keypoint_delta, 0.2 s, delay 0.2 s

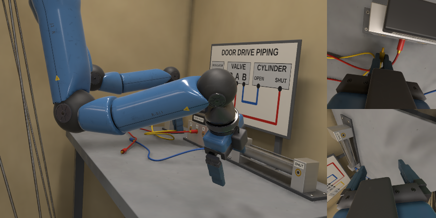R 166 213 774, 28 79 54, -52 60 -61, 94. L 80 257 1414, 22 97 9, 41 -1 -91, 13. Base. Camera 321, 1 13 99, 100 -7 0

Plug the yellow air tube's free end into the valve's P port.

R500500500 L509497511494499512505499489
